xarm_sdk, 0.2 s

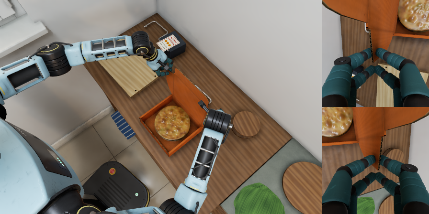R 592 -287 1037, 39 8 -92, 90 -25 36, 0, tips 19 -6 131, 19 9 131, -19 6 130, -19 -6 130. L 656 28 1040, 34 -23 -91, -92 12 -37, 0, tips 19 7 130, 19 -8 131, -19 -6 130, -19 5 130. Base. Camera 237 -342 1854, 29 30 -91, 65 -76 -4
right.set_servo_cartesian([591.6, -286.7, 1037.3, 158.4, -9.8, 78.3])
right.set_gripper_position(0)
right.move_thumb(18.6, -6.5, 130.6)
right.move_index(18.6, 8.9, 130.5)
right.move_middle(-18.6, 5.6, 130.4)
right.move_ring(-18.6, -5.7, 130.3)
left.set_servo_cartesian([656.3, 27.6, 1039.5, -157.9, -9.7, -101.4])
left.set_gripper_position(0)
left.move_thumb(18.6, 7.3, 130.1)
left.move_index(18.6, -8.0, 130.8)
left.move_middle(-18.6, -6.3, 130.0)
left.move_ring(-18.6, 5.1, 130.2)
base.move(0.0, 0.0, 0.0)

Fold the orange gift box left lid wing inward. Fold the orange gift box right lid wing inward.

right.set_servo_cartesian([589.5, -285.5, 1037.3, 158.9, -10.1, 74.8])
right.set_gripper_position(3)
right.move_thumb(18.6, 1.8, 126.9)
right.move_index(18.6, -3.0, 124.7)
right.move_middle(-18.6, -6.3, 124.7)
right.move_ring(-18.6, 5.9, 124.6)
left.set_servo_cartesian([653.1, 27.6, 1039.6, -158.6, -10.4, -97.7])
left.set_gripper_position(2)
left.move_thumb(18.6, 0.3, 126.9)
left.move_index(18.6, 4.3, 124.3)
left.move_middle(-18.6, 4.5, 124.6)
left.move_ring(-18.6, -5.7, 124.7)
base.move(0.1, 0.0, 0.0)
